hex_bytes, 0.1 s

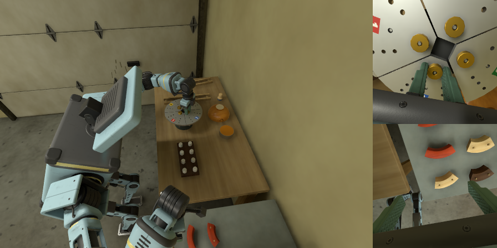R -36 744 184, 1 100 0, 15 0 -99, 110. L 7 829 859, 0 100 0, 49 0 87, 25. Base. Camera 1769, 0 74 67, 100 0 0

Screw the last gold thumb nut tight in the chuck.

8008008008008008000008018018008147EEACBFFF800800800
